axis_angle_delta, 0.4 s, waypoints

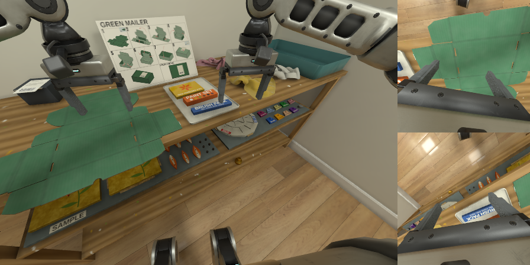R 452 -188 931, 0 0 -100, 0 100 0, 110. L 449 192 932, 0 0 -100, 0 100 0, 110. Base. Head -8 46. Camera 120 -12 1143, 69 -10 -72, -15 -99 0

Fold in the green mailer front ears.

right position: 0.0 0.1 0.0; rotation: -0.49 -0.87 0.06 0.1
left position: -0.1 0.0 0.0; rotation: 0.04 0.07 -1.00 0.5
base: 4.5 0.5 12.5
